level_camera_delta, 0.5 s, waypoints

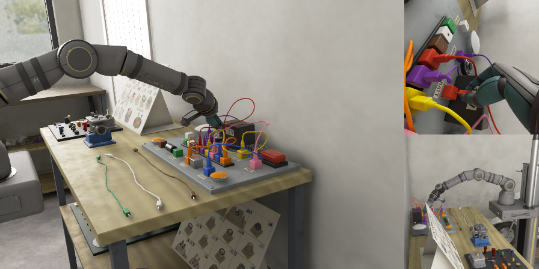R 48 310 1137, 51 86 8, -6 -6 100, 0, tips 13 30 105, 14 48 106, 6 38 54. Base. Camera 378, -2 26 96, 100 6 0

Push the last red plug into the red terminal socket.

R500504500500500500501t500510497i501490497m500500500 B500500500
